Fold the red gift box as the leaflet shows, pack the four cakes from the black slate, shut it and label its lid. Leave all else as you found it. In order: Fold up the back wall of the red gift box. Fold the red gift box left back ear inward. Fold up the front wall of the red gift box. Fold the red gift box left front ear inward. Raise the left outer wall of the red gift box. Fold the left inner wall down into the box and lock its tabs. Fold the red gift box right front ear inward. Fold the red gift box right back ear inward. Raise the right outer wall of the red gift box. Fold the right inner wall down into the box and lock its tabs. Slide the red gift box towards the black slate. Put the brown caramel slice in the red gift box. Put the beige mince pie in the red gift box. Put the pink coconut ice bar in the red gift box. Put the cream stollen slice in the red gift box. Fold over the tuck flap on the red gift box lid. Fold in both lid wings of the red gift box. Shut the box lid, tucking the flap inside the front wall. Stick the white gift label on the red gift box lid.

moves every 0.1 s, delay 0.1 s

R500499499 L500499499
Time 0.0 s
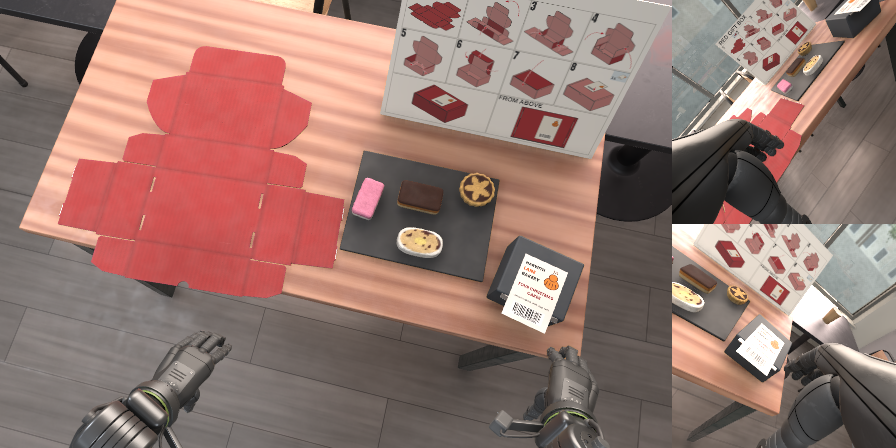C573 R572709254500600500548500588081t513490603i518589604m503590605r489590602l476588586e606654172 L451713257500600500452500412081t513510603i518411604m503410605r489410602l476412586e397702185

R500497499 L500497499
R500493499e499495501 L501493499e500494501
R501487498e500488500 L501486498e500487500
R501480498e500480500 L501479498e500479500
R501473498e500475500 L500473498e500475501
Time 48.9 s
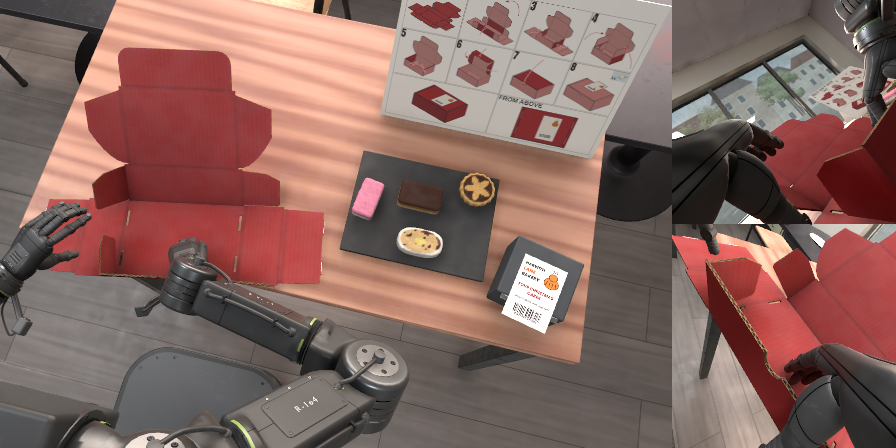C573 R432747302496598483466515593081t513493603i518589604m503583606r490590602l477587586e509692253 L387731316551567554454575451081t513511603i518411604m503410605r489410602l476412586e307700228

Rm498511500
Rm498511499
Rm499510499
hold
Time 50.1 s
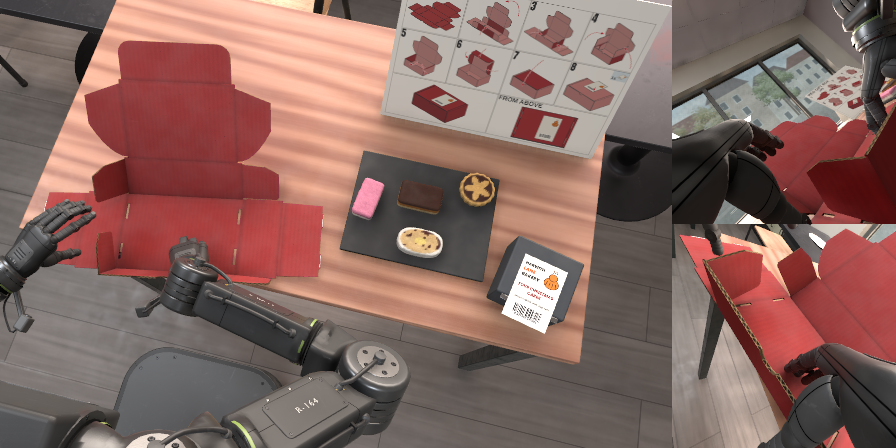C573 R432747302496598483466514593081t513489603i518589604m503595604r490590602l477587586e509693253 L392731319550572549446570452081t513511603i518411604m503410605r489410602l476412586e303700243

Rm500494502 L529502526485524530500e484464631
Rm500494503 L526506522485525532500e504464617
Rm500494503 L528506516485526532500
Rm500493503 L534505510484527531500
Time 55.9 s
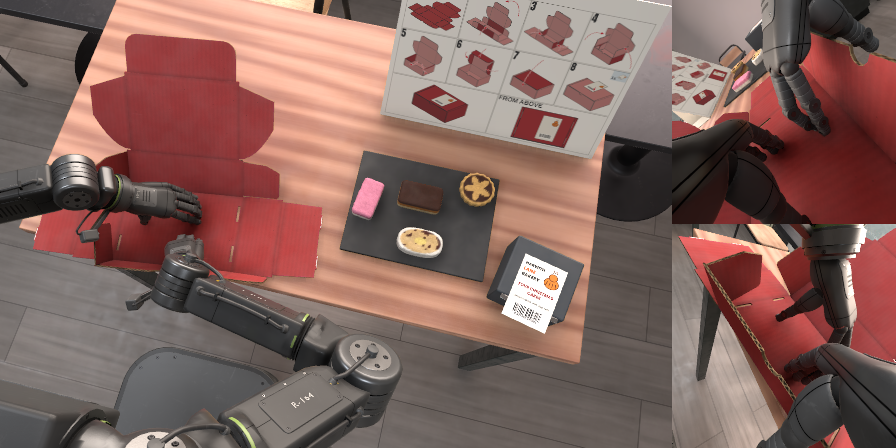C573 R430747304495598482471516594081t513489603i518589604m502586606r490590602l477587586e507693256 L421750329503600501400503496081t512511603i518411604m506411604r489410602l476412586e329693305

R501507508499498500500m501504499 Lm496502502
R501508504498499500500m501505499 Lt501499500m495503502
Rm501507499
Rm501509499
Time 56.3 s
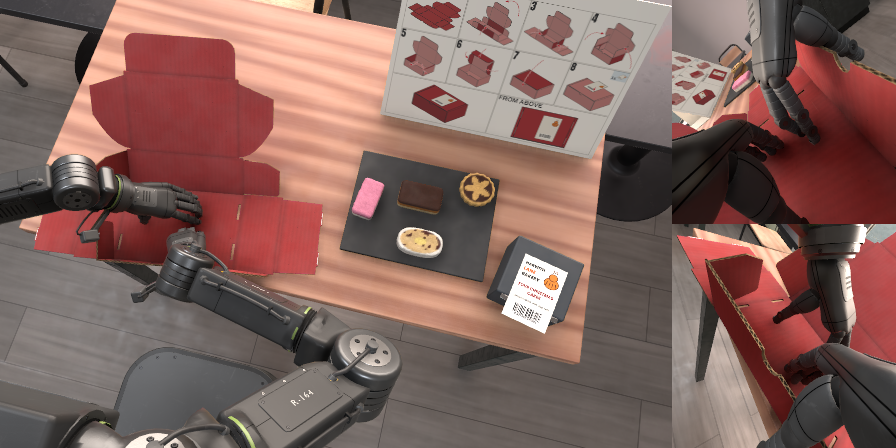C573 R431747307495598482469516594081t513488603i518589604m503583605r490590602l477587586e507693257 L421750329503600501400503496081t511511603i518411604m503410605r489410602l476412586e329692305

Rm500510499 Lt503499501
Rt499502500m500512499 Lm498503503
Rm500512499 Lt504499501
Rt499501500m501514499
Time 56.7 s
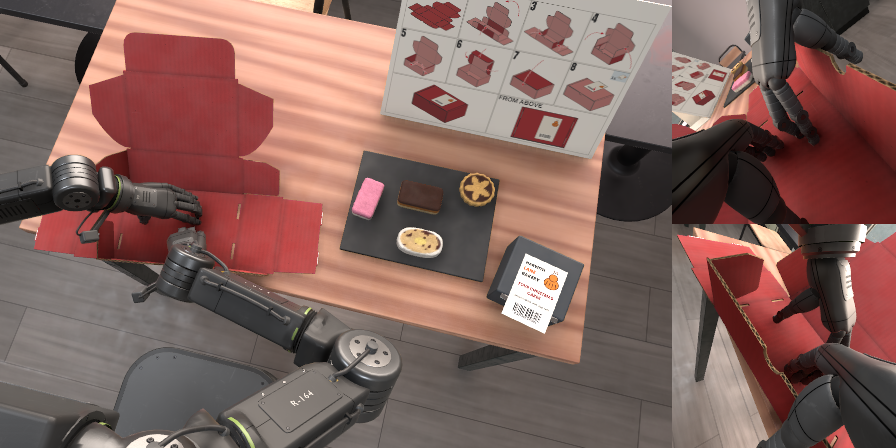C573 R431747307495598482469515594081t512490603i518589604m503584605r490590602l477587586e507693257 L421750329503600501400503496081t511510603i518411604m502410605r489410602l476412586e329692305

Rm501515499
Rt500499500m501516499 Lt504499500
Rm501517498
R500507501m501517498
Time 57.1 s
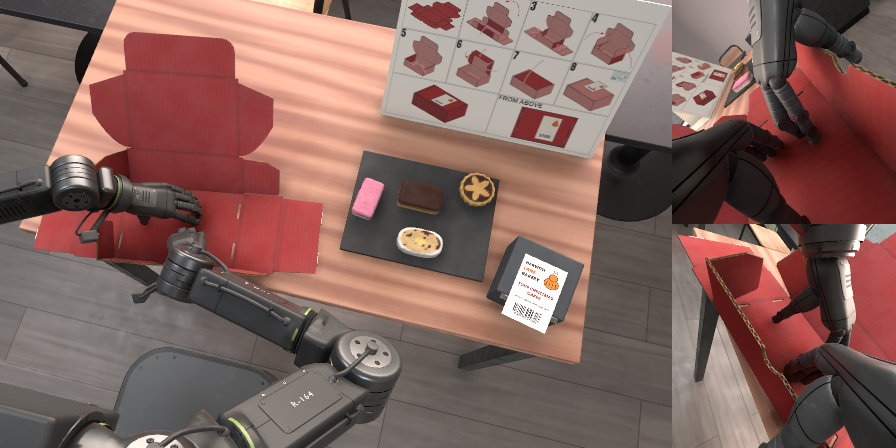C573 R431747307495598483469515594081t512489603i518589604m503585605r490590602l477587586e507693257 L421750329503600501400503496081t513510603i518411604m502410606r489410602l476412586e328692305

Rm501517497 Lm500503501
Rm501518497 Lm501503501
Rm501519497
Rm501520497
Lt501499500m502503502
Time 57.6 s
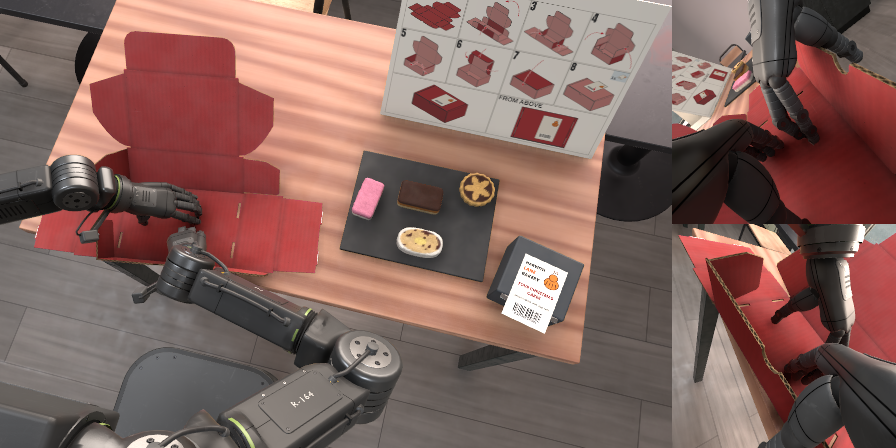C573 R431747307495598483469514594081t512489603i518589604m504590605r490590602l477587586e507693257 L421750329503600501400503496081t514510603i518411604m502410605r489410602l476412586e328692305

hold
Rm500513497 Lt501498500
Rm499509497 Lt502498501m502503502
Rt501500500m499505498 Lt502496501m502504502
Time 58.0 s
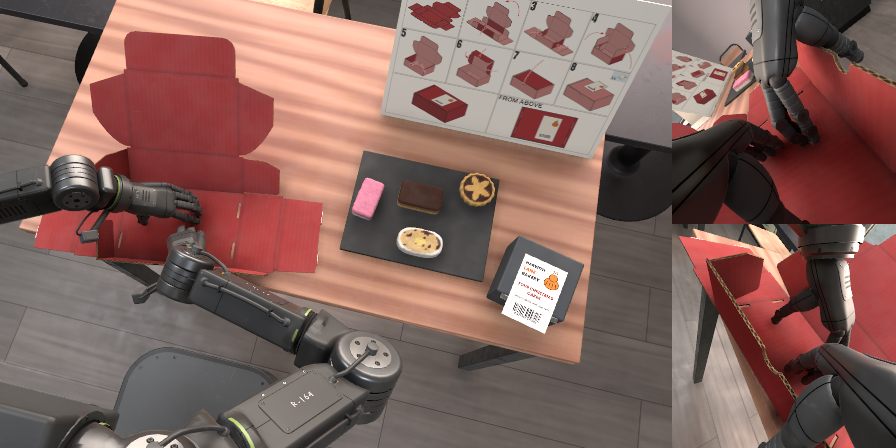C573 R431747307495598483469514594081t512489603i518589604m504600603r490590602l477587586e507693257 L421750329503600501400503495081t514510603i518411604m502410605r489410602l476412586e328693305

Rm499501500 Lt501495501
Rm498498501 Lt500495501m502504502
Rm498496502
Rt500501500m498494502 Lt499497500m502505502
Rm498492503 Lm503505502
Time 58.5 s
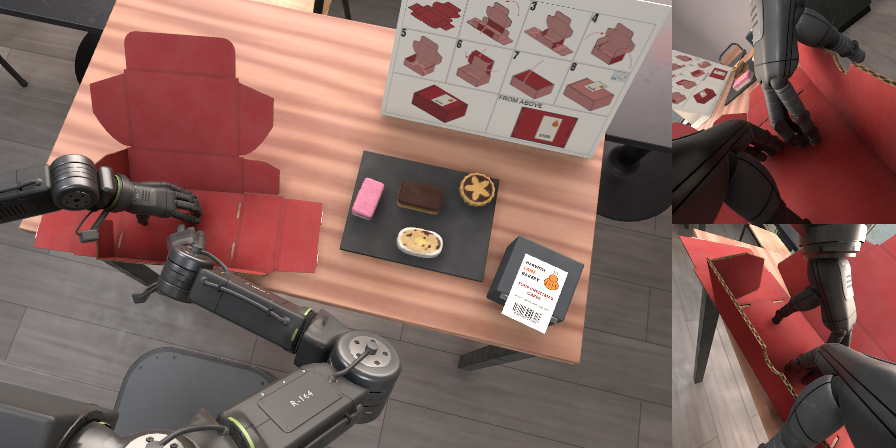C573 R431747307495598483468514594081t513489603i518589604m504600603r490590602l477587586e507693257 L420750329503600501400503495081t514509603i518411604m503409605r489410602l476412586e328692305

Rm498490503
Rt500501500m499489503 Lt498497500
Rt500502501m499487504
Rt500503501m499486504 Lm502506502
Rt500503501m498484504
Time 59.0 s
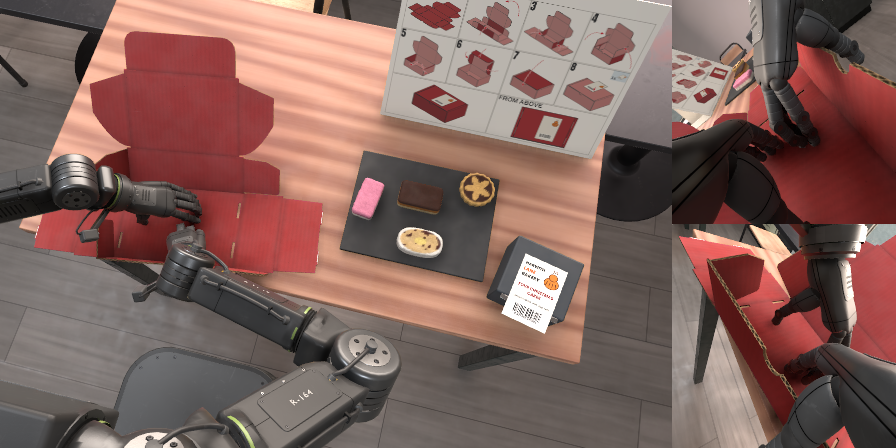C573 R430747308495598483468514594081t513490603i518589604m504598603r490590602l477587586e507693257 L420750330503600501400503495081t514509602i518411604m504409605r489410602l476412586e328692305

Rt500503501m498483504 Lt497497500
Rt500503501m498481504
R502506497m499480504
Rm499479504 Lt496498500m501507502
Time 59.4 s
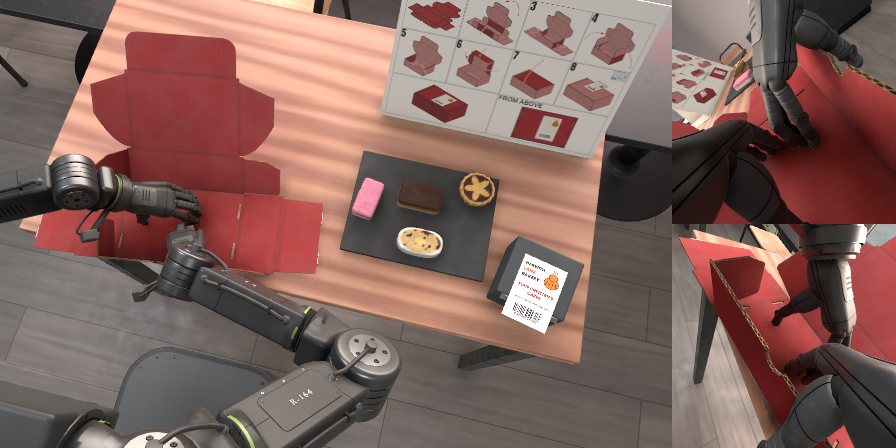C573 R430747308495598484468514594081t513493604i518589604m503595604r490590602l477587586e507693257 L421750329502600501400502495081t514508602i518411604m504409605r489410602l476412586e329692305

Rm499480503
Rt500501500m499481503
Rm499483502 Lm501508502
Rt500500499
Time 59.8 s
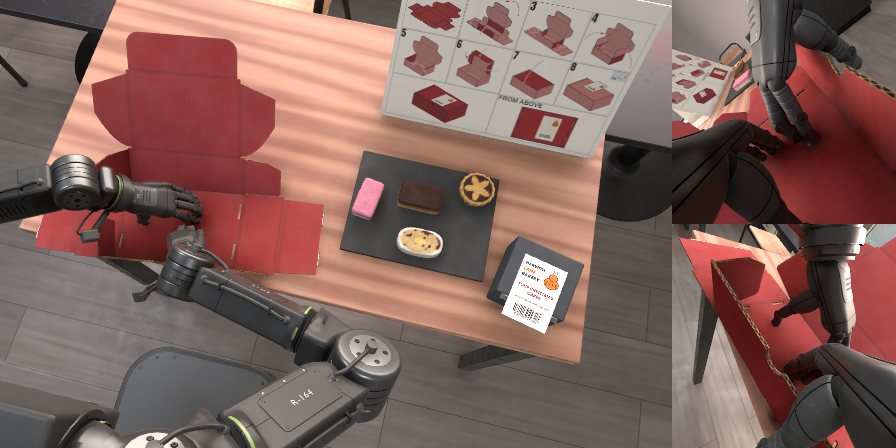C573 R431747308495599484468514594081t513494604i518589604m503587605r490590602l477587586e507693257 L421750329502600501400502495081t514509602i518411604m504409605r489410602l476412586e329693305

Rt500499499m500486502 Lt496497500
Rm500488502 Lm500509502
Rt500498500m500490502 Lt495497500
Rt500497500m500491502
Rt500497500m500492502
Rt500497499m500493502 Lm500510503
Rm500494502
Rm500495502
Rt499500500
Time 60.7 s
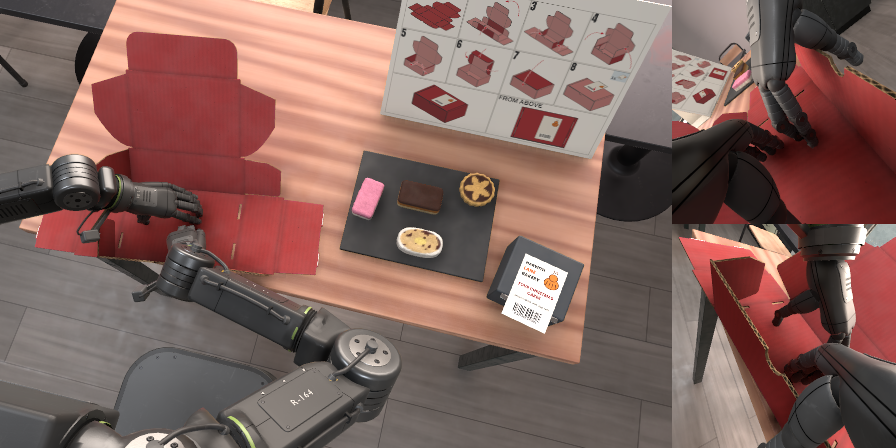C573 R431747308495598484468514594081t513489603i518589604m503585605r490590602l477587586e507693257 L421750329502600501400503495081t512508602i518411604m504409605r489410602l476412586e329693305

Rm501496502 Lm500510502
Rm501497502 Lm500511502
Rm501498502
R501507497496500499500
Rm500499502 Lt498498501
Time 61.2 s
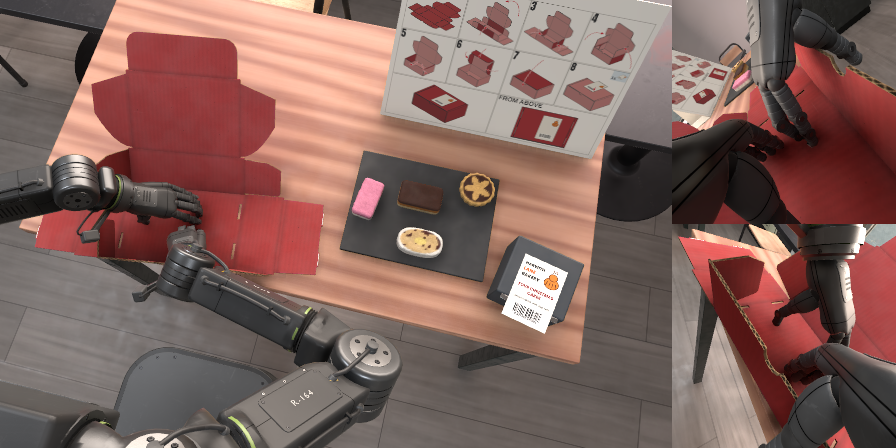C573 R431747308495598484468514594081t512489603i518589604m504586606r490590602l477587586e507693257 L421750329502600501400503495081t512508602i518411604m503410605r489410602l476412586e329693305

Rm500499502
Rm500500502
hold
Rm500501501 Lt499498500
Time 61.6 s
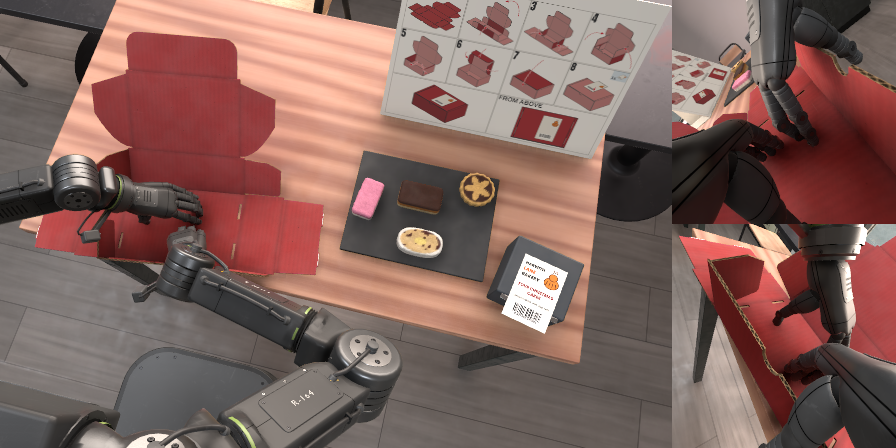C573 R431747307495598483468514594081t512489603i518589604m504587606r490590602l477587586e507693257 L421750329502600501400502495081t512508603i518411604m503410605r489410602l476412586e329693305

hold
Rm500502501
Lt500498500
Rm500503501 Lm501511503
hold
Rm499503500
Rm500504500
Lt500499501
Rm500504500 Lm501512502
Rm500505500 Lt501499501
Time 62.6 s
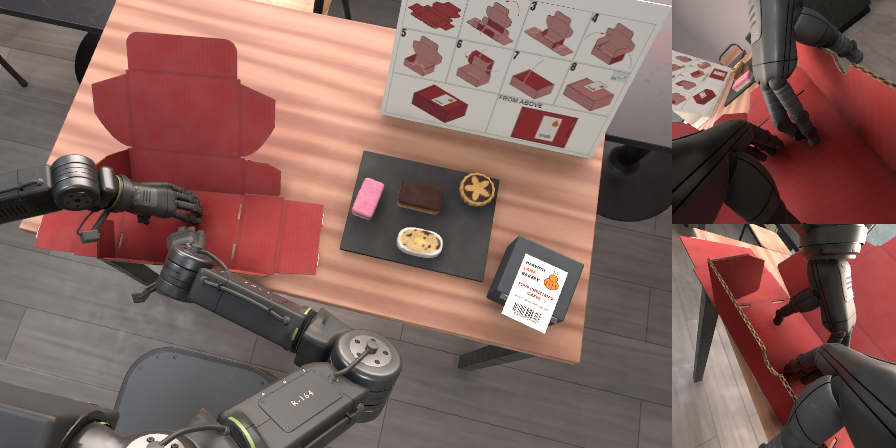C573 R431747307495598483468515594081t512489603i518589604m503588605r490590602l477587586e507693257 L421750329503600501400503495081t512508603i518411604m503410606r489410602l476412586e329693305

hold
hold
Rt501500500m499505501
Rm499506501
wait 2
Rm499507500
Rt499500500 Lt501498500m500511502
hold
Rm500508500 Lt502498500
hold
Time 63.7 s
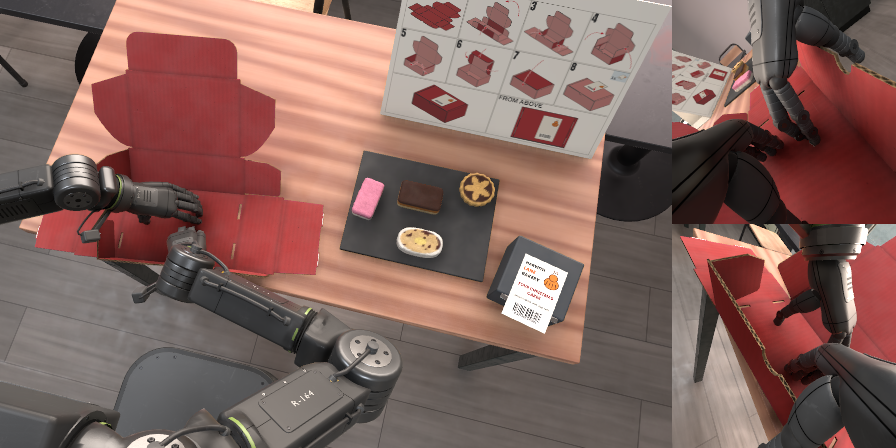C573 R431747307495598483468514594081t512489603i518589604m503588606r490590602l477587586e507693257 L421750329502600501400503496081t512508603i518411604m503410605r489410602l476412586e329692305

hold
Rm500508499
Rm500509499
hold
hold
Lt503499501
Rm500509499
Rm500510499 Lm501511501
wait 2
Lt503498500
Lm501510502
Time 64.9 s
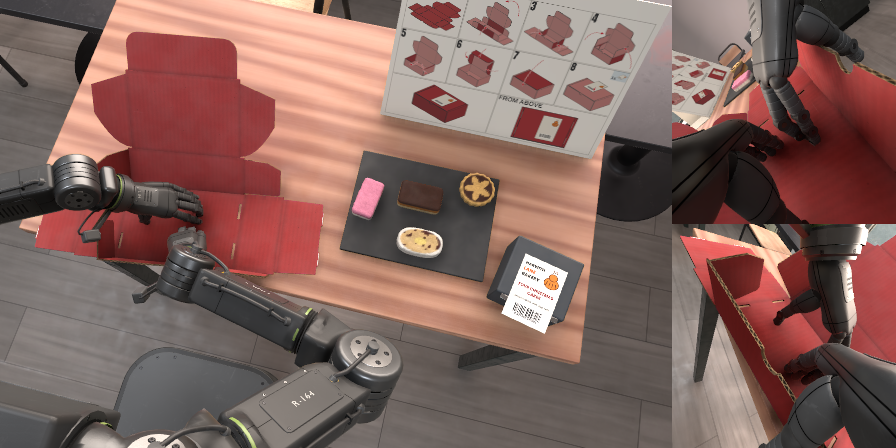C573 R431747307495598483469515594081t512489603i518589604m504589605r490590602l477587586e507693257 L421750329502600501400502496081t513508603i518411604m503410604r489410602l476412586e329692305

Rm499510498
Lm501510503
Rm499511498 Lt503499500
hold
Lm500511503
hold
Lt504499501
hold
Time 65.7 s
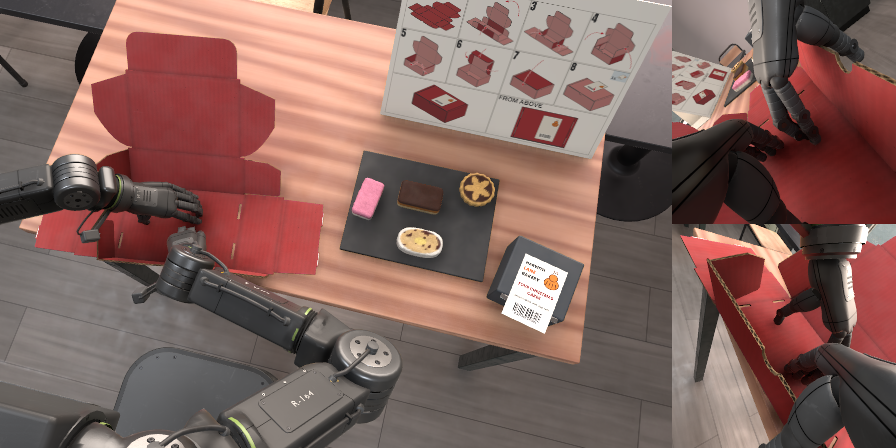C573 R431747307495598483468515594081t512489603i518589604m503589605r490590602l477587586e507693257 L421750329503600501400503496081t513508603i518411604m503410605r489410602l476412586e329692305

Rm499511499
Lt503499500
hold
R500507501
hold
Lm501511502
Rm500512499
Lt502499500
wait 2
Rt501501500 Lt501498500
hold
Rm500513497
hold
Rt500499500
Rm500514497
Lt500499500m501511501
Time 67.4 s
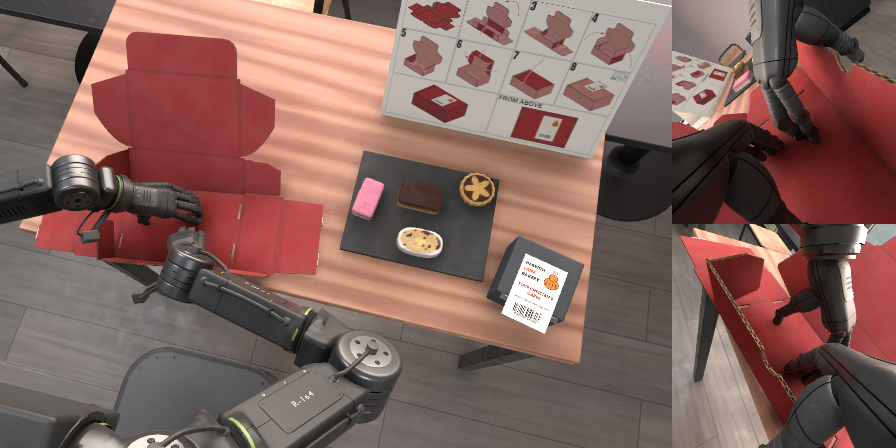C573 R431747307495598483469515594081t513489603i518589604m504590605r490590602l477587586e507693257 L421750329502600501400502495081t514508602i518411604m503411605r489410602l476412586e329693305

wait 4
Lm502510503
L497505500t500498501
L497499501
Rm499513497 L497495505
Rm498512498 L497495512499498502500t499501501
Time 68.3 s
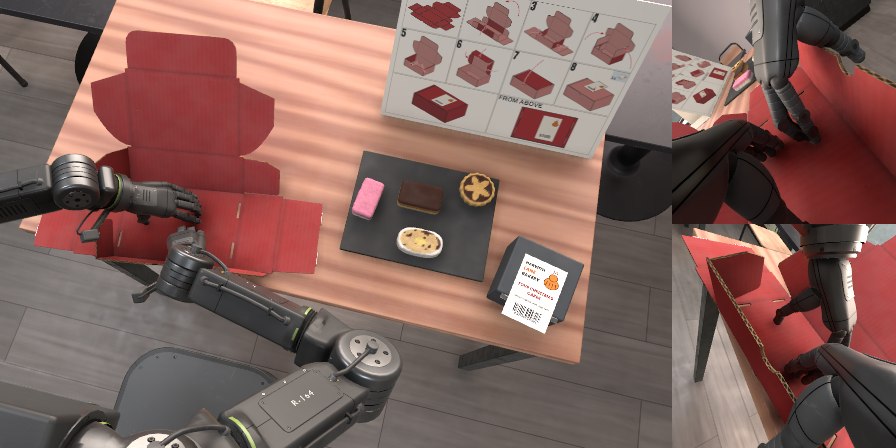C573 R431747307495598483468515594081t513489603i518589604m505596604r490590602l477587586e507693257 L420749330502600501400502495081t514507603i518411604m503415607r489410602l476412586e328692305

Rm497506499 L497498514499497502500t499503501
Rm498498502 L498502510t499503500m500497499
Rm498493503 L499507504t500502500m499492498
Rm498489504r499499501 L499510501m498490498
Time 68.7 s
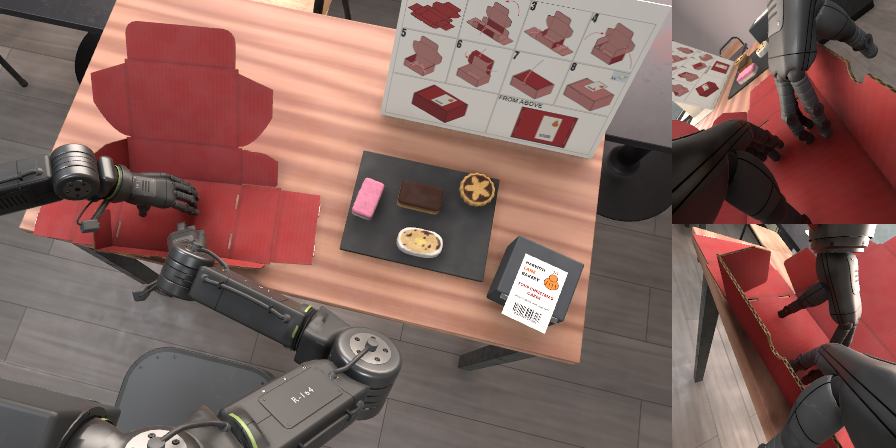C573 R431748308495598483468515594081t513489603i518589604m503605601r490591602l477587586e507693257 L420749333500600500400500493081t513510603i518411604m505418606r489410602l476412586e329692306

R500503498500500500500m498486505 L500511500m498490498
R500498499505500502500m500483506 L500510500m497490499
R499496499507500503500m501481505 L500509499m497491500
R499496498m502483503 L499508495500500502500m497492501
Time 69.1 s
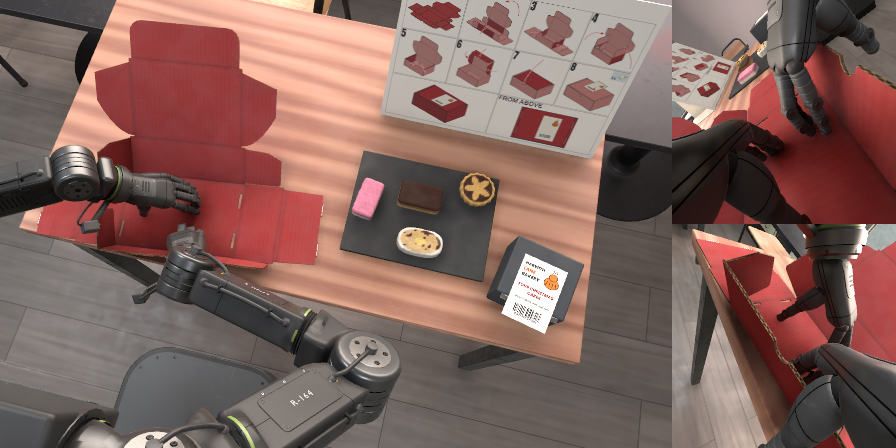C573 R431747308494599487468510594081t513489603i518589604m502591606r489590602l477587586e507693255 L420750334502600500400502493081t512509604i518411604m504412604r489410602l476412586e329692306

R498497496501501501500m501495500 L497508491m497492501
R498498495498501500500m501502499 L496508488499501502500
R498498494m501505499 L496508487t502503499
R498499495497500499500m501504499 L496508486499501502500t503504499
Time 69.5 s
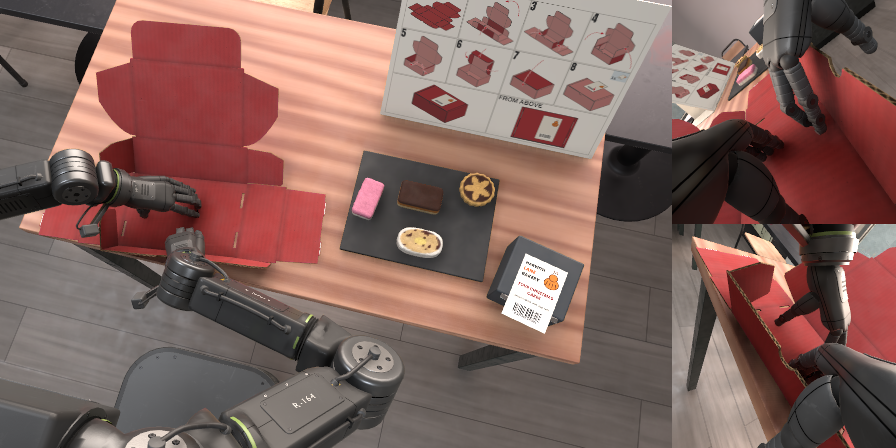C573 R430746306493599488469510595081t513489603i518589604m503587606r489590602l477587586e507694254 L420750331502600501400502493081t510507604i518411604m500407604r489410602l476412586e328692305

R498499495497500499500 L496508486t504505499m501498501
R498500495497501499500 L496508486t504505499m502500501
R498501495496501499500m500501500 L496508488499501502500t505505498m502502501
R499502496495500498500 L497508491m503504501
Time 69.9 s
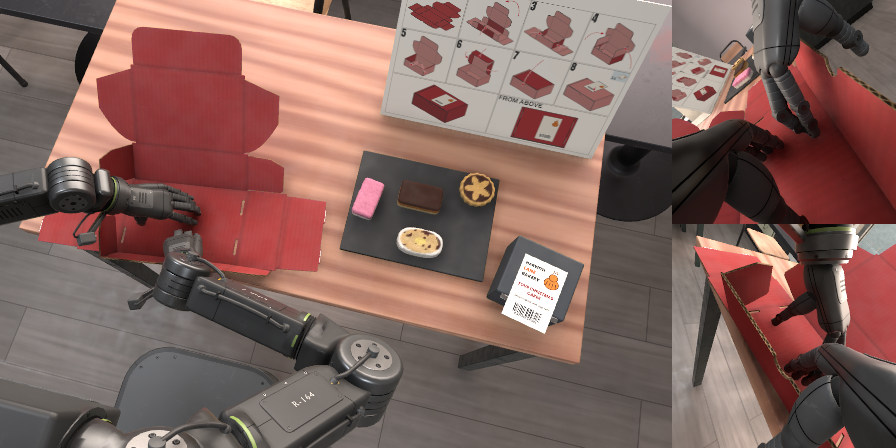C573 R429746305494599484470513594081t513489603i518589604m504589605r489590602l477587586e507694255 L419750328502600501400502494081t511509604i518411604m500405604r489410602l476412586e326693303

R500504497493499498500 Lt505505499m503505502
R500505498493499498500 Lm504506502
R501504498493499498500 Lm504507503
Lm505509503
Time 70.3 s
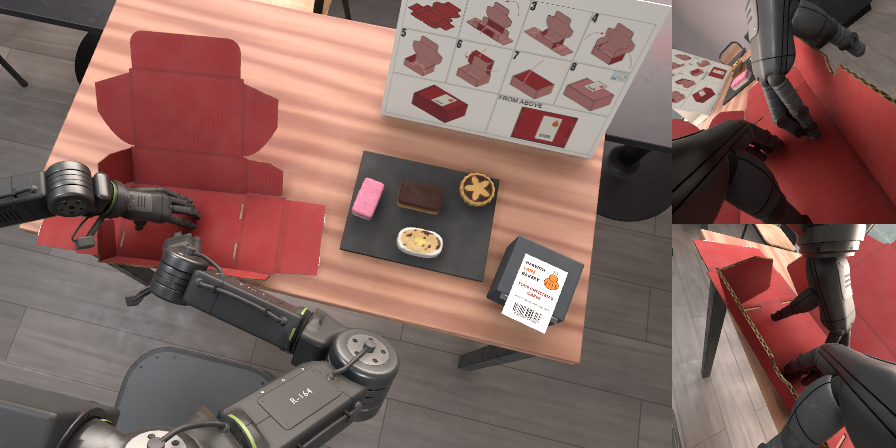C573 R429746304496597478469520593081t513489603i518589604m504591604r489590602l477587586e506694257 L419750327502600501400502494081t514513602i518411604m501404604r489410602l476412586e326693303

Lt502501500m505510503
Lt502500500m505511503
Rm499498501 Lt501499500m505512503
Rm499498502 L498507497m505513503
Lt500498501m505514503
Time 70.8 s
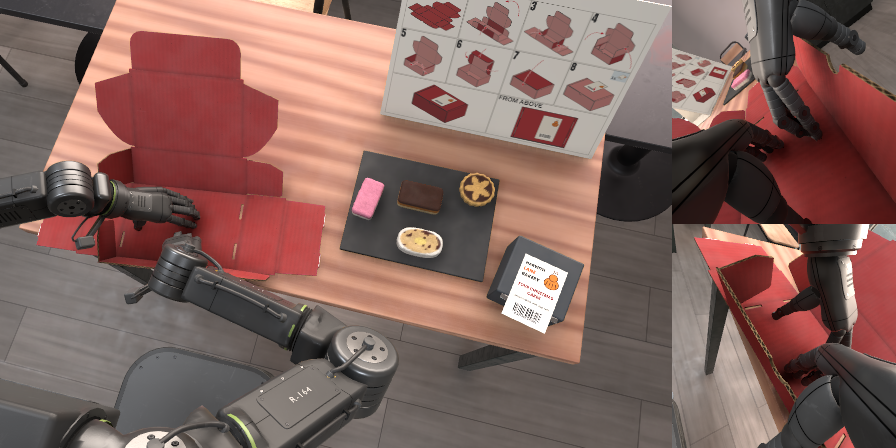C573 R429746304497597477469521593081t513489603i518589604m504590604r489590602l477587586e506694258 L419750327502600501400502494081t514513602i518411604m502405604r489410602l476412586e326693303

Lm505516503
Lt499497501m504516503
Lt499497501m503516503
Rm498500502 Lt499496501m502515503
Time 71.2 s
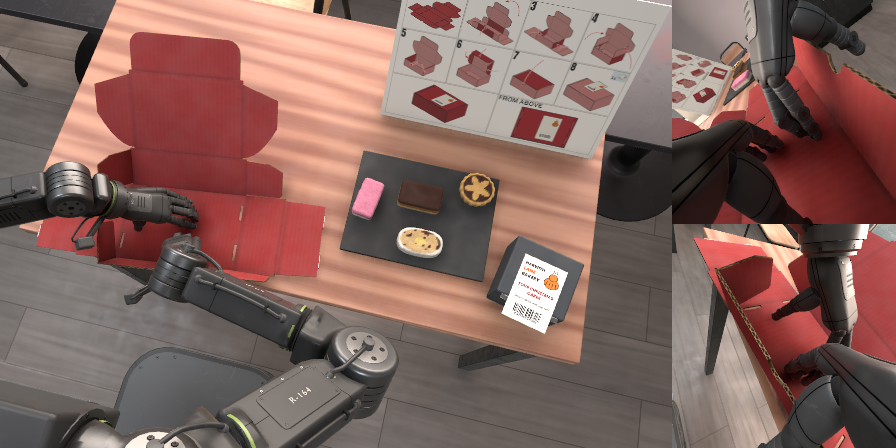C573 R429746304497597477469521593081t513489603i518589604m504589605r489590603l477587586e506694258 L419750327502600501400503494081t514513602i518411604m505408604r489410602l476412586e326693303

Lt498496501m501514503
Lt498495501
R501506499 Lt498495501
Lt499495501
Rm498501501 Lm500510503
Lt499495501m499509503
Rm498501500 Lm499508503
Lt500496501
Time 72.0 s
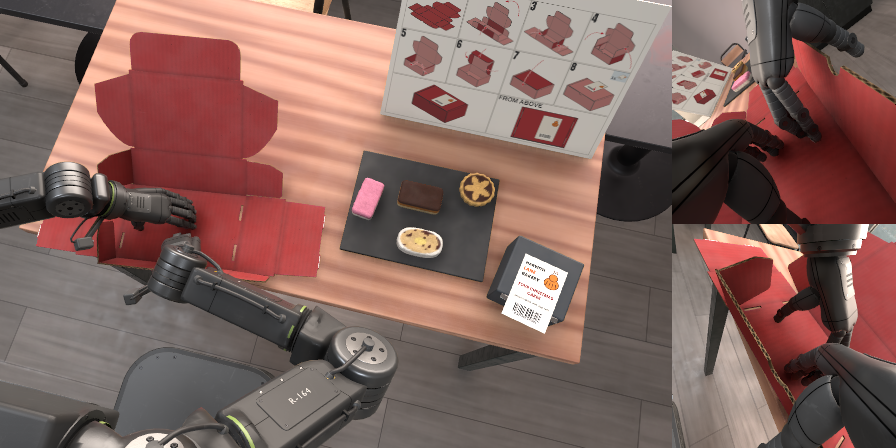C573 R429746304497597477469521593081t513489603i518589604m503589605r489590602l477587586e505694258 L419750326503600501400503494081t512508603i518411604m506413606r489410602l476412586e326693303

Rm498502500 Lm498507502
hold
Lm498506502
Lm497505502
Lt501498500
Lt501499500m497504502
Lt502499500
Lm497503502
Rm499502501 Lt502498501
Lm496502502
hold
Lt503499500m496501501
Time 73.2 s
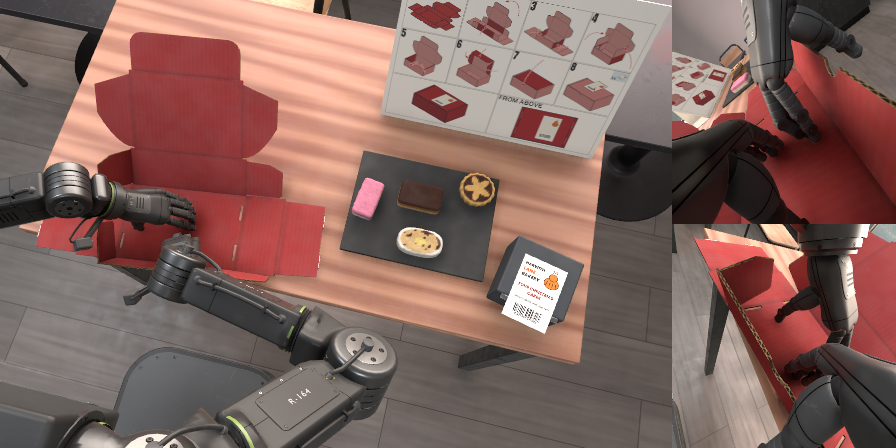C573 R429746304497597477469521593081t513489603i518589604m503590605r489590602l477587586e505694258 L419750326503600501400503495081t512507603i518411604m504413606r489410602l476412586e326693303

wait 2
Lm496500501
hold
Lt503499500m496500501
Lm495499501
Lt504499500
hold
Lm497499501
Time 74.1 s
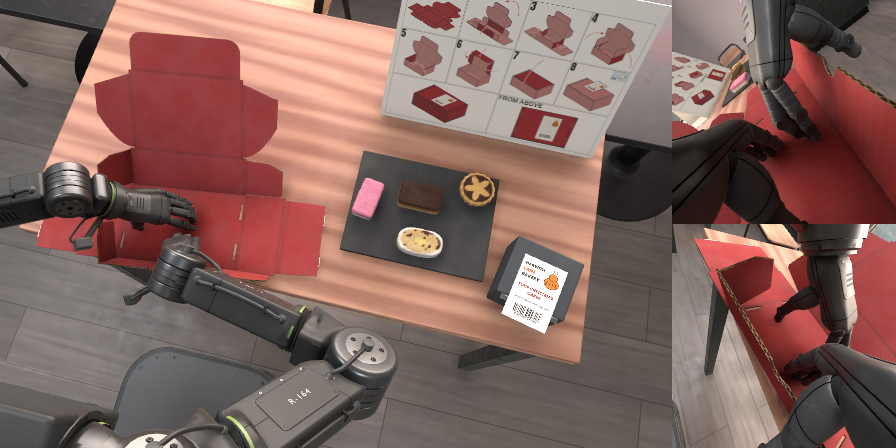C573 R429746304497597477469521593081t513489603i518589604m503590605r489590602l477587586e505694258 L418750326502600501400502495081t513507603i518411604m502411605r489410602l476412586e326693303

hold
hold
Rm500502500
hold
hold
Rm500502501 Lm498498501
Lt504500500
hold
hold
Lm498498502
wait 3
Rm501502501 Lt501499501m499498501
hold
Lt500499500m499497500
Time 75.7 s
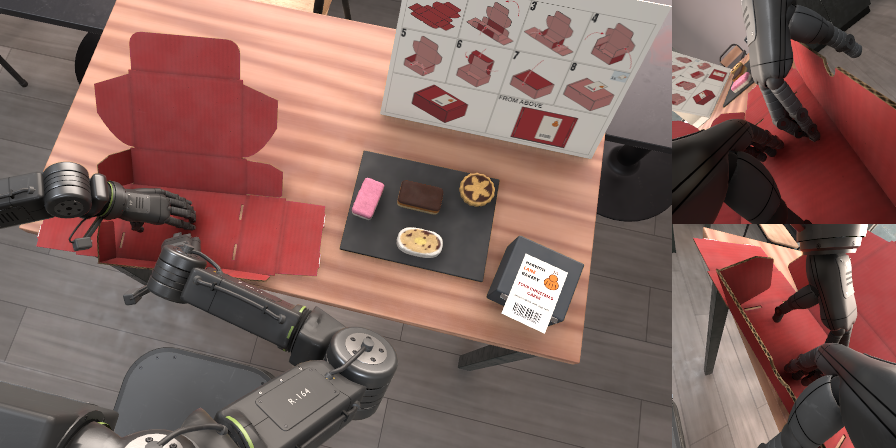C573 R429746304497597477469521593081t513489603i518589604m503590605r489590602l477587586e505694258 L418749326503600501400503495081t515507603i518411604m503411606r489410602l476412586e326693303

hold
Lt499499500
hold
Lt498499500
Lt498499500
hold
Lt498499500
Lt497499500
hold
Lm499497500
Lt496499500
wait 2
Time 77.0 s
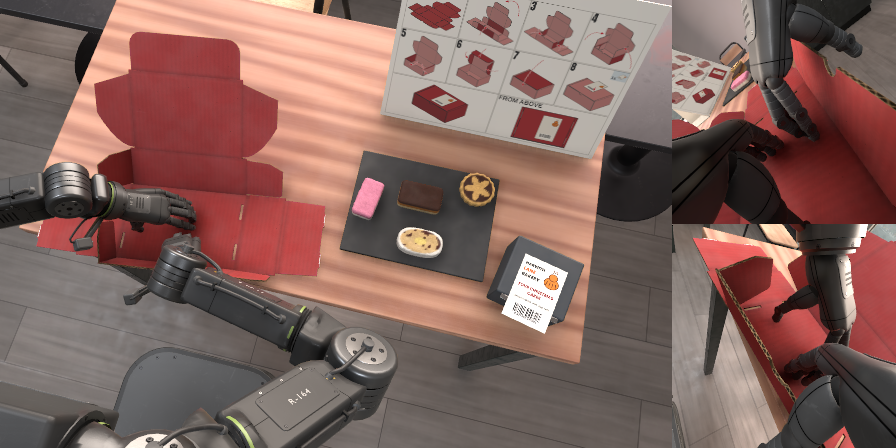C573 R429746304497597477469521593081t513489603i518589604m503590605r489590602l477587586e506694258 L418750326502600501400502494081t514507603i518411604m503410605r489410602l476412586e326693303

hold
Lt496499500m500497501
Lt495499500
hold
hold
hold
Rm500502500
hold
Lm500496501
hold
hold
Lm500497501
hold
hold
Rm500501501
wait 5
Rm501501502
hold
hold
Lt497499500
hold
hold
Rm501502500
hold
hold
hold
hold
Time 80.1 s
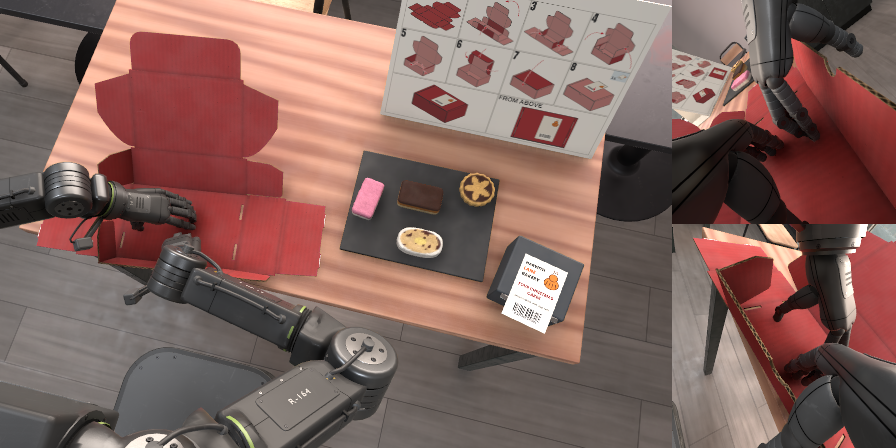C573 R429746304497597477469521593081t513489603i518589604m503590605r489590602l477587586e506694258 L418750326502600501400502494081t513507603i518411604m503410605r489410602l476412586e326693303

hold
Lt498499500
hold
hold
hold
hold
Lm499497501
Rm500501500
hold
hold
hold
hold
Rm501501501
hold
Rm501501502
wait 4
Lt499499500
hold
Lm500497500
hold
hold
hold
Rm500501500
Rt499506502i500498501m500499500r501499500l500498501
R501502499t499511502i500495501m500495500r501495500l500496502 Lm500498501
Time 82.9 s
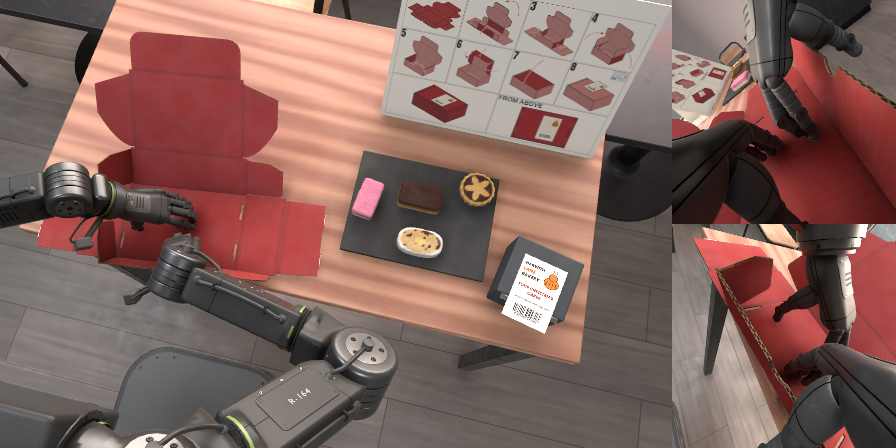C573 R429746304497597477469521593081t513490603i518589604m503590605r489590603l477587586e506694258 L418750326502600501400502494081t513507603i518411604m504410605r489410602l476412586e326693303

R501498499498500500500l500496502
R502495499501502501500t500506500i500494500m500494500l500495502
R503493499506503502500t500503500i500495500m500494500r500496500l500495502 Lm499498501
R504493498512506504500t500503500i500495500m500495500l499494502
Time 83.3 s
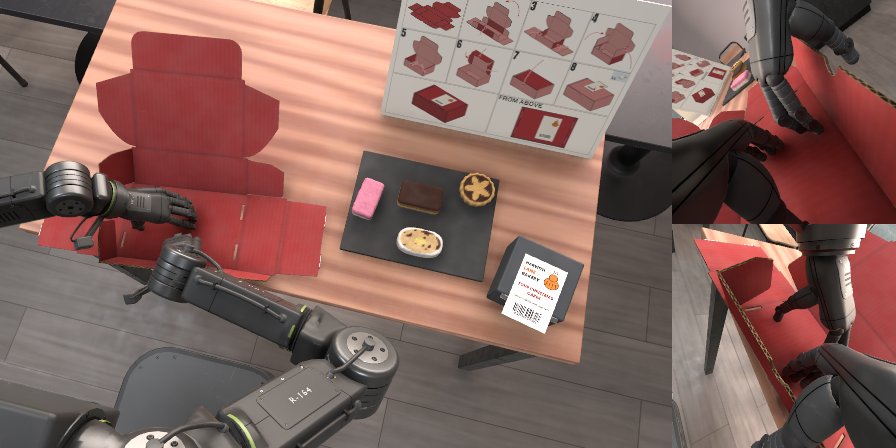C573 R430745304496598479470519594070t513500605i518581605m503584605r490584603l478577591e506694257 L419750327502600501400502494081t513507603i518411604m504409605r489410602l476412586e326693303

R505496497517508505500t500505500i500494500m500494500r500496500l499495501e510502475 Lm499499501
R506498497520509506500i500495500m500494500r500496500l499496500
R506499497522510507500t500504500i500495500m500495500r500496500l499498499
R506500497523510507500t500504500i500494500m500495500r500496500
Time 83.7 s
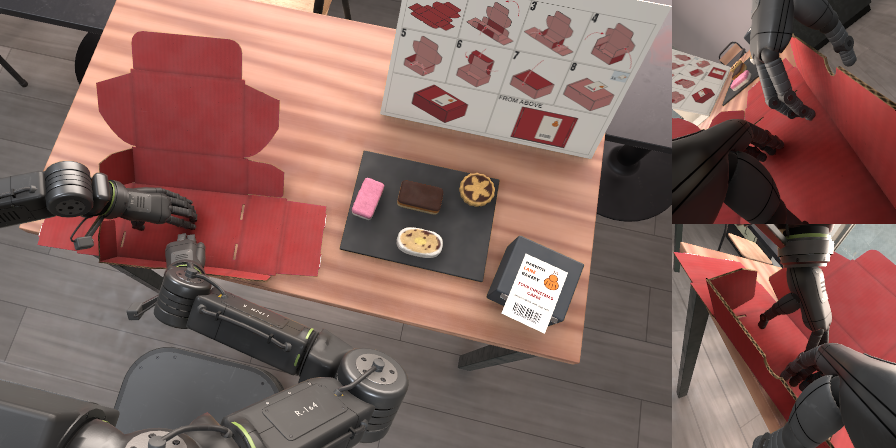C573 R431744304489599500479497598059t513505605i518575605m503577605r490579602l477570593e509695247 L418750327502600501400502494081t513507603i518411604m504409605r489410602l476412586e326693303

R506501497524510507500t500504500m500495500r500496500
R506501497524511507500t500504500i500495500m500495500r500496500l500498499 Lm499500502
R506501497524510507500t500504500i500495500m500495500r500496500l500495500
R504501497518508505500t500504500i500495500m500495500r500496500l500494500
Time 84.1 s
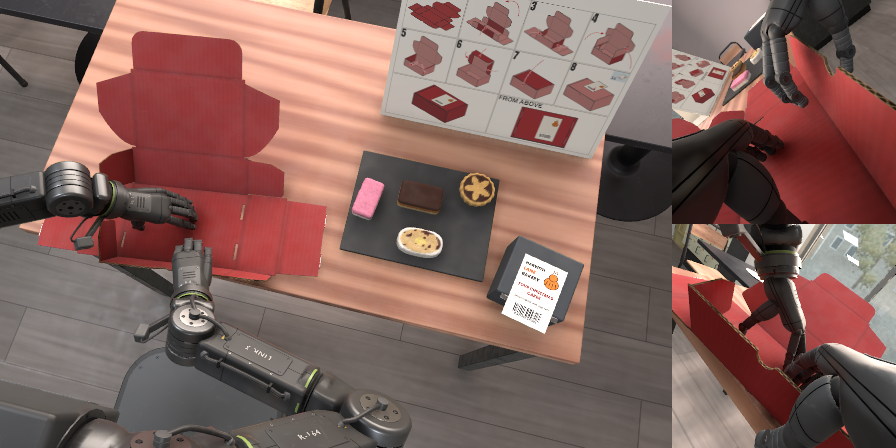C573 R433744304483594528492470595049t513509605i517569605m503571605r490575602l477568592e509698234 L419750327502600501400502494081t513506603i518411604m503409605r489410602l476412586e326693303

Rt500504500i500495500m500495500r499496500l500494500 L499508499
Rt500504500i500495500m500495500r499496500l500495500 L498500499m499501501
Rt500504500i500495500m500495500r500495500l500495500 L497488499
Rt500504500i500495500m500495500r500495500l500495500 L494477502500500502500t500501501m500502501
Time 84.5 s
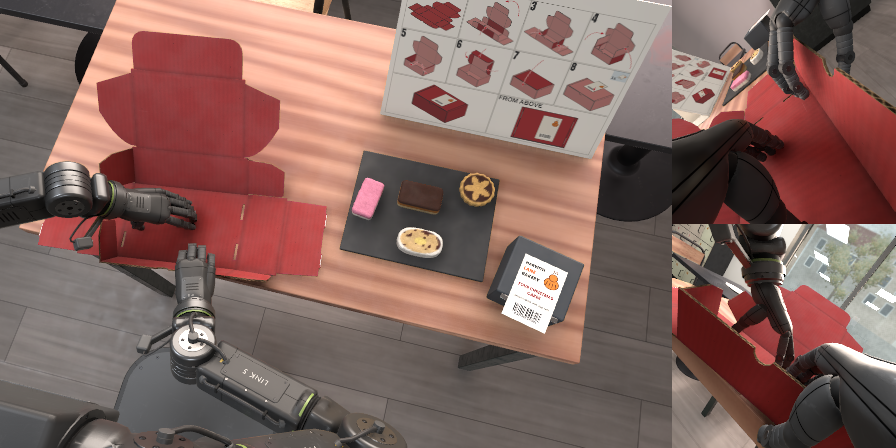C573 R433744304482591537497462592038t513513605i517563605m504565605r489570602l477561592e508700230 L418749326501600500400501494081t512506603i518411604m502409606r489410602l476412586e325692303

Rt500504500i500495500m500495500r500495500l500495500 L490469505501499500500t501504501
Rt500504500i500495500m500495500r500495500l500495500 L482470511502495496500m501501499
Rt500505500i500495500m500495500r500495500l500495500 L475475517504491491500
Rt500505500i500495500m500495500r500494500l500495500 L467480515506488487500t500501500
